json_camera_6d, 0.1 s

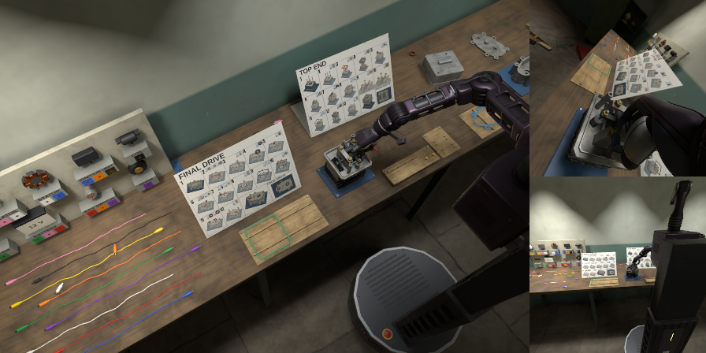R 354 -88 1427, 6 48 88, -98 20 -5, 2, tips 14 28 90, 15 50 92, 6 36 56, -8 34 51, -17 33 46. Base. Camera 1407, -5 -48 -88
{"arm": {"position": [0.354, -0.088, 1.427], "rotation": [0.199, 0.854, -0.480, -0.978, 0.202, -0.046], "gripper": 0.002, "thumb": [0.014, 0.028, 0.090], "index": [0.015, 0.050, 0.092], "middle": [0.006, 0.036, 0.056], "ring": [-0.008, 0.034, 0.051], "little": [-0.017, 0.033, 0.046]}, "base": [0.000, 0.000, 0.000]}

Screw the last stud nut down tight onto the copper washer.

{"arm": {"position": [0.355, -0.088, 1.427], "rotation": [0.061, 0.873, -0.484, -0.997, 0.080, 0.021], "gripper": 0.000, "thumb": [0.017, 0.045, 0.080], "index": [0.019, 0.032, 0.081], "middle": [0.006, 0.036, 0.054], "ring": [-0.008, 0.034, 0.049], "little": [-0.018, 0.033, 0.044]}, "base": [0.000, 0.000, 0.000]}
